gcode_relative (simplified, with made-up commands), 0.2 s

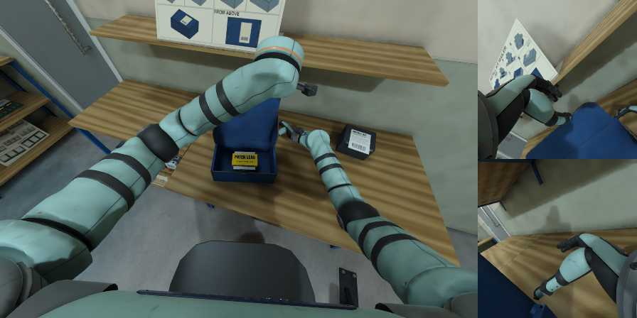R 631 -91 852, 0 93 -38, 100 0 0, 81, tips 13 -11 103, 18 88 105, 3 90 105. L 560 -51 1114, 44 0 -90, -90 -1 -44, 35, tips 13 -16 104, 17 -63 106, 4 -63 105. Base. Head 3 49. Camera 132 4 1363, 56 4 -83, 6 -100 -1

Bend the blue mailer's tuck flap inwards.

T1 G91 G1 X-6.1 Y4.9 Z5.1
T2 G91 G1 X-0.8 Y-10.3 Z-22.4 A0.2 B-2.0 C0.0 S24.6
T2 M100 (thumb) -0.1 -5.5 -0.3
T2 M100 (index) 0.0 6.2 0.0
T2 M100 (middle) 0.0 5.5 -0.7
